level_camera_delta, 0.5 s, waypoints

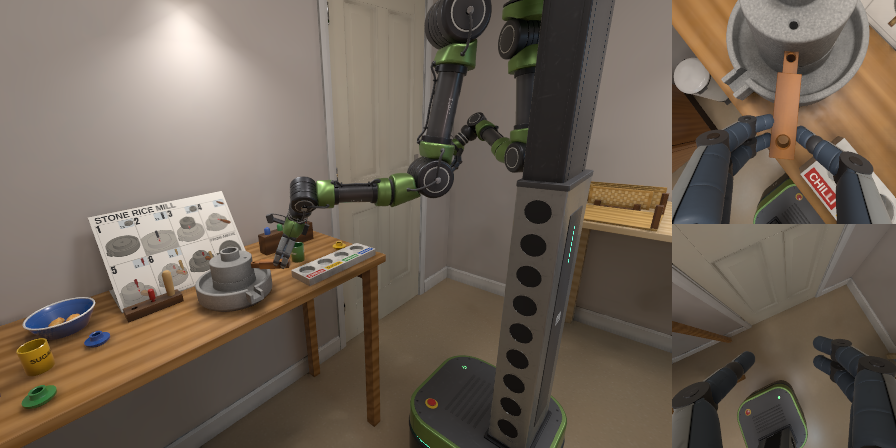R 488 262 1519, -20 87 46, 92 1 39, 64, tips 0 -41 145, 12 40 147, -12 40 146. L -187 404 902, -41 91 -7, 2 9 100, 19, tips 0 18 145, 12 -18 146, -12 -18 146. Base. Camera 511, -2 31 95, 100 6 0

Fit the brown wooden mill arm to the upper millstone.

R500500500500500500501t500500500i500500500m500501500 L487500501500500500485t500471486i500526488m500527488 B500500500
